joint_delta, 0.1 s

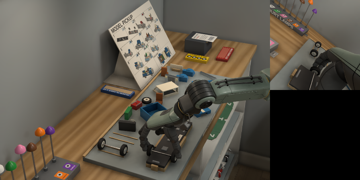R joints -59 7 90 -29 -74 53, 417 409 61, -1 0 -100, 99 15 -1, 96, tips 19 -9 148, 31 106 150, 8 107 150, -14 52 67. Torso joints 792. Camera -189 1366 937, 51 -70 -50, -81 -59 -2

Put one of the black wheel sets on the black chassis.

R500500496499504502486t501512503i499494500m500493499r500500500
